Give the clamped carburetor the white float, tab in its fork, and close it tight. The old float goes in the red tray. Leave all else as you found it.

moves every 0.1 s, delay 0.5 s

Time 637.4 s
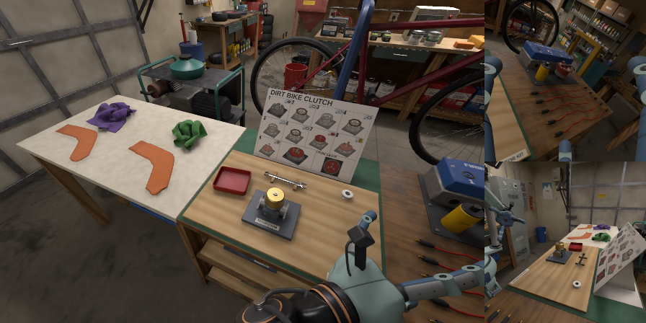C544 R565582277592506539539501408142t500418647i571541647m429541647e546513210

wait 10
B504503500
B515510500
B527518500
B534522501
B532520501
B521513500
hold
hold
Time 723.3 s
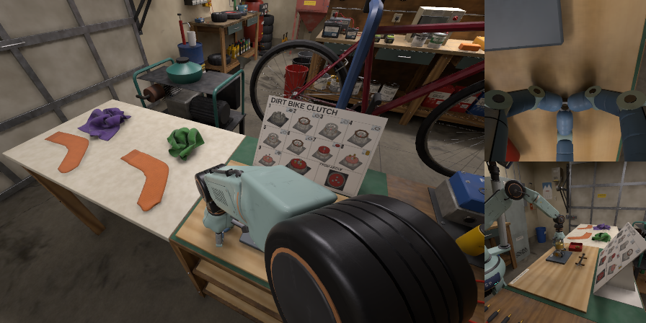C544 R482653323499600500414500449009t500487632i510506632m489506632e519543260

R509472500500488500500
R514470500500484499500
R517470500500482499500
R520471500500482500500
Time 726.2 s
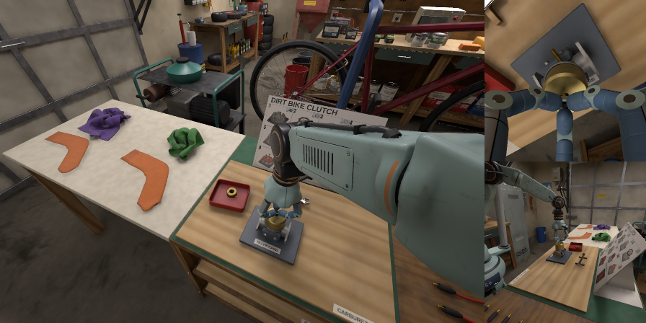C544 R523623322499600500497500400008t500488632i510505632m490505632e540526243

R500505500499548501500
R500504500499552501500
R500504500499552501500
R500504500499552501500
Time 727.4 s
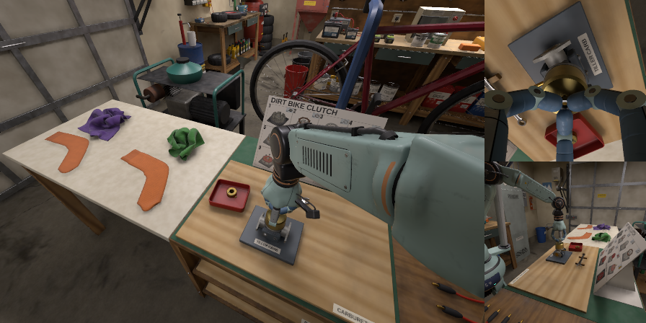C544 R523624322500600500400500497008t500488631i510505631m489505631e540526244

R500504499500554501500
R500504499500554501500
R500504499499555501500
R500504500499555501500
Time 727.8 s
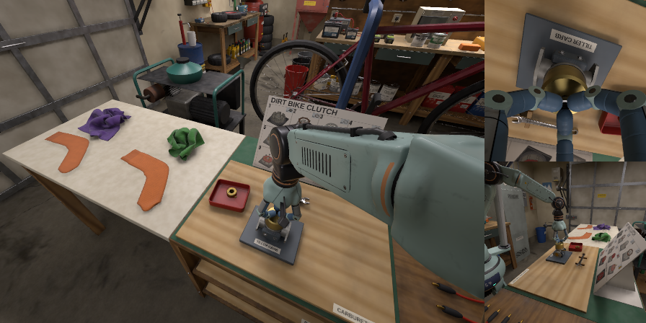C544 R523624322500600501427500568008t500488631i510505631m489505631e540526244

R500504500499554501500
R500504499500554501500
R500504499500554501500
R500504499499555501500
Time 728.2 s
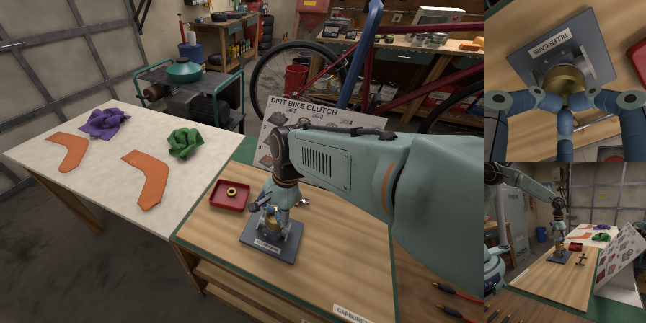C544 R523624322500600501497499600008t500488631i510505631m489506631e540526244

R500504500499555501500
R500504500499555501500
R500504499500555501500
R500504500499554501500
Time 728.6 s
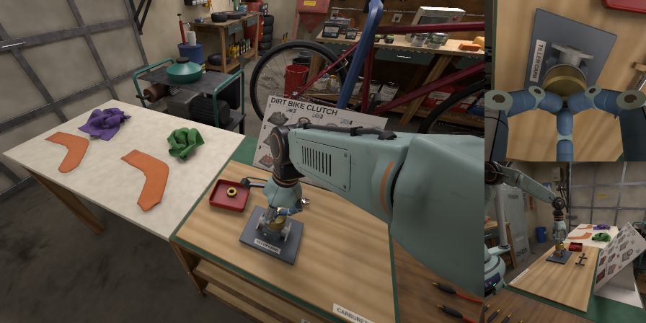C544 R523624322500600501570500572008t500488631i510505631m489506631e540526244

R499504500499553501500
R499504500499554500500
R499504500499550500500t500503499i495497497m503497498
R500504500499530500500t500501499i498499499m501499499
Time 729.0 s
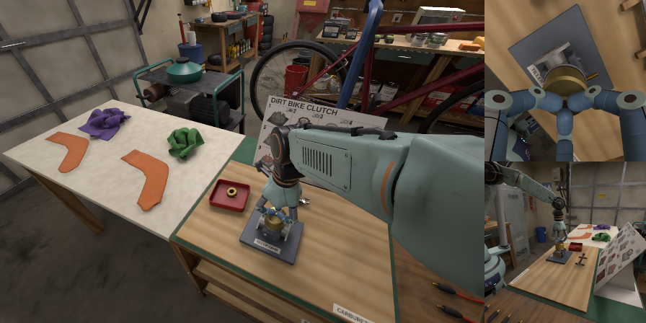C544 R523624322499600500600501500008t500488631i510505631m489506631e540526244

R500504500500505500500t500499500i501500500m499500500
R499504500500477500500t500497500i503502500m497502500
R499503500500457500500t500495501i504502501m496502501
R500502500500447499500
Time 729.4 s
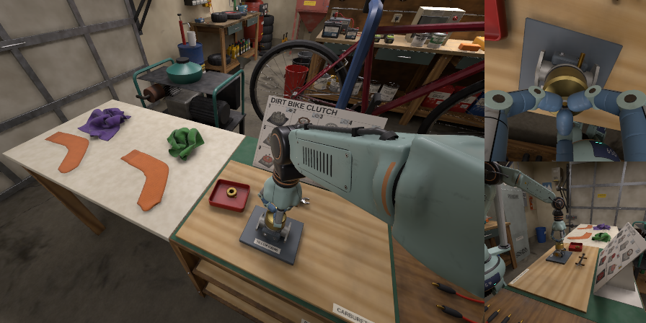C544 R523624322499600501570501428008t500488631i510505631m489505631e540526244

R500501500501446499500t500498500i502501500
R500500500501445499500m499501500
R500499500500446499500t500499500i501501500
R500500500500445499500t500499501i501501501m499501501
